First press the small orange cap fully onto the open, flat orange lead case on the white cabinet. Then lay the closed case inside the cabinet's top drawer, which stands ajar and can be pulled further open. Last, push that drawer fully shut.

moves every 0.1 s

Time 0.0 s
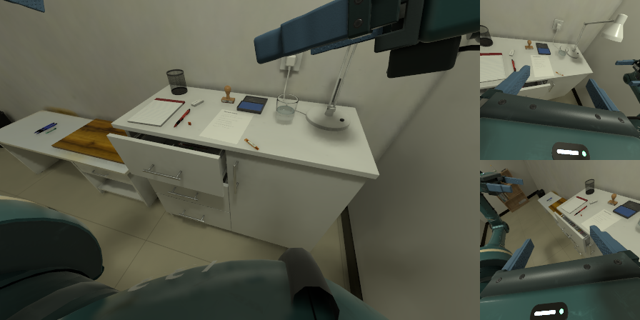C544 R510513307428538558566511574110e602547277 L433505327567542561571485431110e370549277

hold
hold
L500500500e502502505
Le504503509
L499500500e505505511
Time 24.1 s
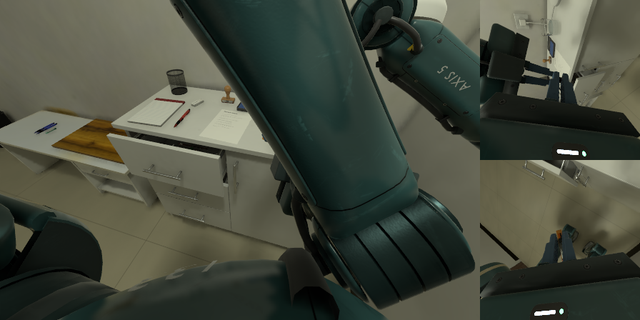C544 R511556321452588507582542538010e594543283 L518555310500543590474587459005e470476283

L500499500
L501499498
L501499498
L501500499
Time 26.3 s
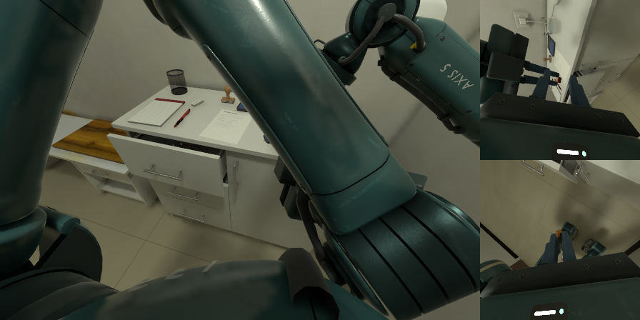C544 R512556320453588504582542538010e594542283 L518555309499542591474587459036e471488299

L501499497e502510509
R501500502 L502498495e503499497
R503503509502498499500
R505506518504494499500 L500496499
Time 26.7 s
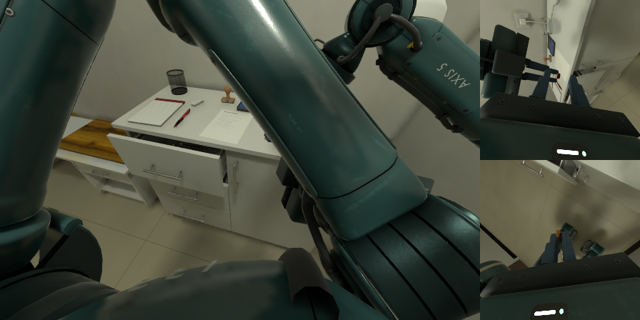C544 R512557322454588505582541541010e594542283 L519554308498542591474587459036e472489301

R503509528507490499500 L499485497e492484487
R500511534509486499500 L494474496500500499500e481478487
R497513537511485498500 L481468502497501498500e459480496
R496514538511485498500 L468471513493502498500
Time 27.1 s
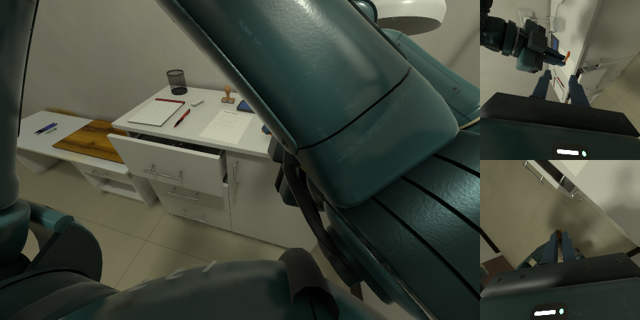C544 R512561335454589506574534558010e589544286 L515545307499544590474587458036e463483297

R495515537511485498500 L460480521490503496500
R494515537511485499500 L456491525487503495500
R493517536511485499500 L455501527486503495500
R493518535511485498500 L456505528486504494500
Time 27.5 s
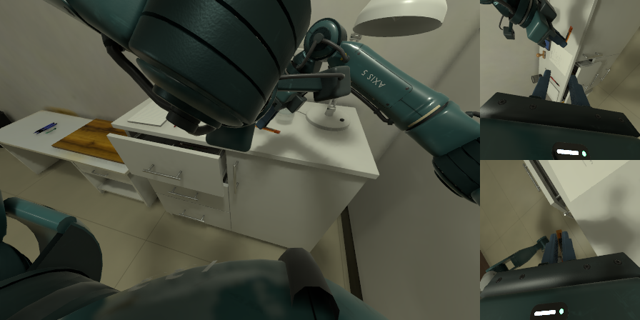C544 R510569352454588510557521580010e580545290 L495540319507561579478578442036e428488305

R493520534511485498500 L456508529486504494500
R493521533511485498500 L456511529486503495500e424547491
R494524530511485498500 L457513529486503495500e433548482
R494528527510486499500 L457514529486504494500e441549476
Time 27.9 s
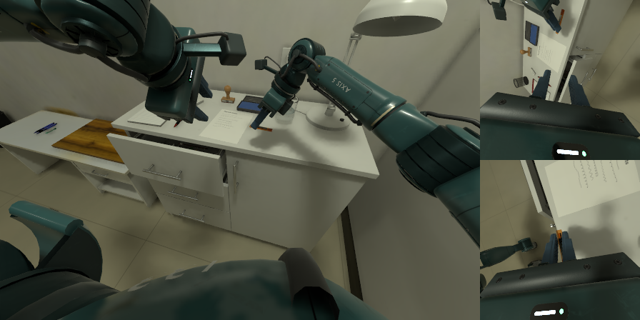C544 R508577364454588512540508591010e569546294 L479544330515574566480567429036e395508303

R494532524508489499500 L457515529486504494500
R496534519505493499500 L458517528486503495500
R498530512503496500500 L458518528486503495500
R499523505 L459519528487504495500
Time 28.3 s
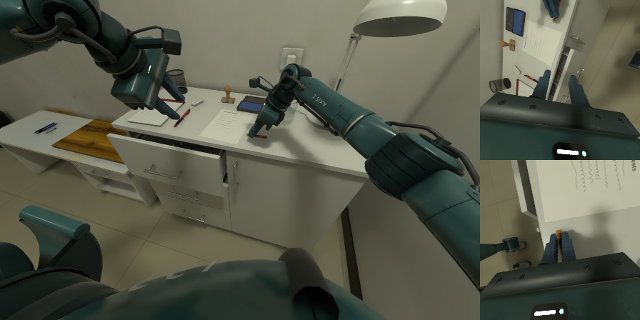C544 R506592372453587514528500596010e559549295 L459552343526585545481550416036e379526292

R500516502 L460520528487504495500
R500511501 L460522527486503495500
R500509500 L460523527486503495500
R499507500 L460524527486504495500
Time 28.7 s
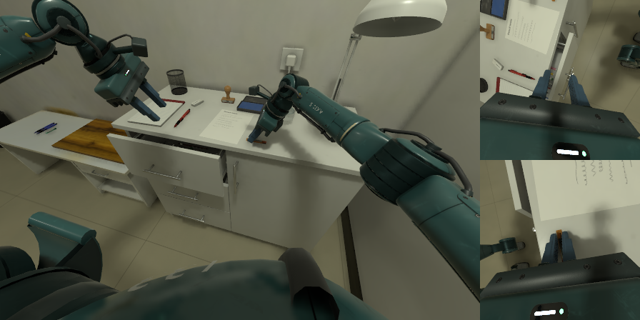C544 R506596372453587514528500596010e558552295 L442562355535590524479533408036e374533287

R500503500 L462525526487504495500
L462527525487504495500
L462529525486503495500e511498518
L464530524486503495500e516494524
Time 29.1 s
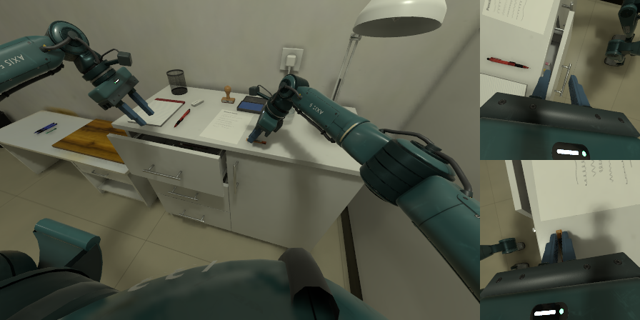C544 R506596373453587514528500596010e558552295 L429572364543590505476517404036e377534292

L467530523487503496500e520499527
L469531521489503496500e524504531
L471538520492502497500
L474541519496501499500
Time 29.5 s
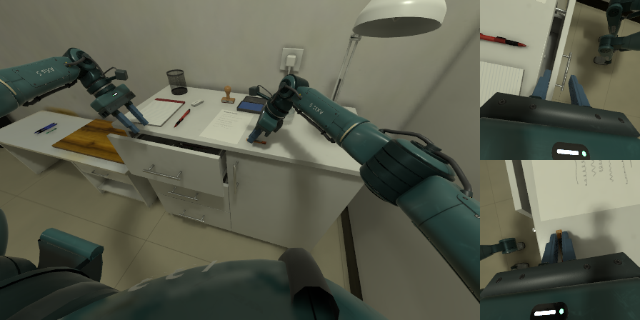C544 R506596373453587514528500596010e558552295 L416586373549586488472502404036e387535304

L481540514
L489535509500500501500
L495529504
L499525502
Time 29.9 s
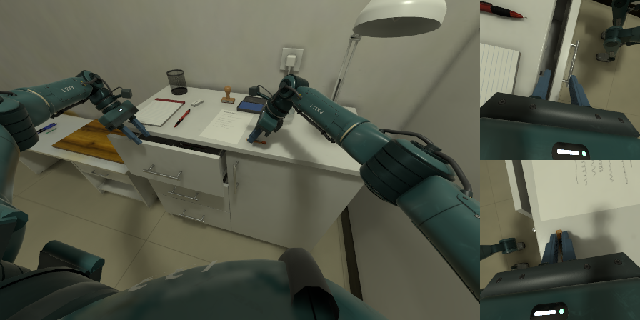C544 R506596373453587514528500596010e558552295 L410602377549586486472500404036e394542311

L499520501500500501500
L500515501
L500509501
hold
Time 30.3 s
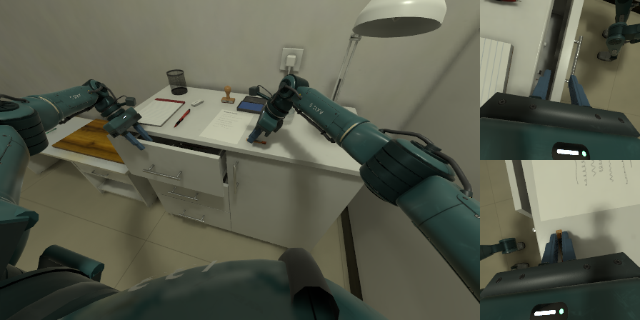C544 R506596373453587514528500596010e558552295 L411608378549586486472500404036e396545312

hold
hold
R500502500500500499520 L500500500500500500464
R500501500 L499500499
L498500495
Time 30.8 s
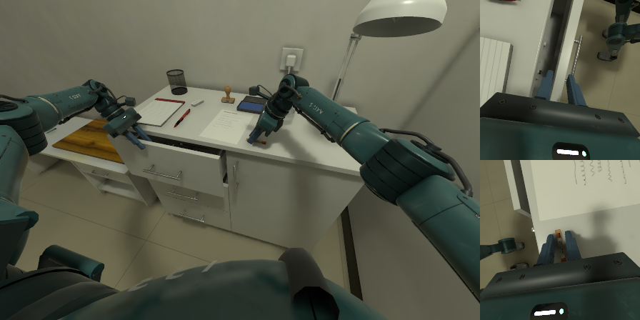C544 R506596373453587514528499596026e558552294 L410608377549586486472500404023e395545312

R499499498 L497500490
R499495498 L495500479
R500488499 L493500472
R501480497 L491500463
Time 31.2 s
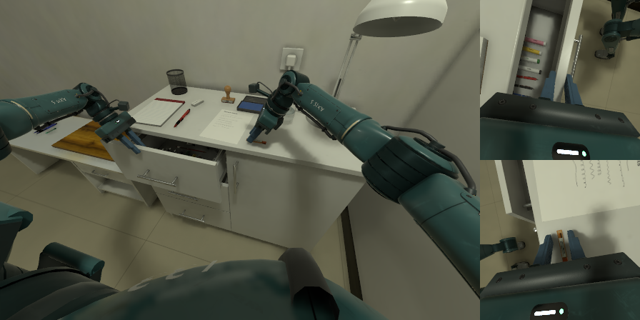C544 R506593372453587514528500596030e558551295 L408608368548587485470500405018e387543304

R503476492 L490501459
R508472481 L490501457
R512471469 L491501458
R516475459 L492501459
